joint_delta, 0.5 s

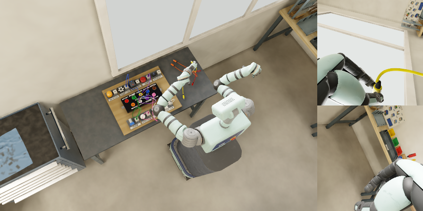R joints 69 5 65 133 -36 -122 8, 270 -520 1059, -25 -4 -97, 17 -99 0, 11, tips 13 23 104, 13 55 105, 5 37 62. L joints 73 32 -48 98 55 -37 10, 565 -104 1103, 60 -45 -66, -8 79 -60, 2, tips 12 -29 104, 14 -48 106, 5 -38 53. Torso joints 242. Base. Camera -61 668 2694, 26 -22 -94, -47 -88 7

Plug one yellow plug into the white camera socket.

R500500500500500500500500t500500500i499501500m500500500 L496386675460372544616498t504477490i505523489m500500500 B500500500
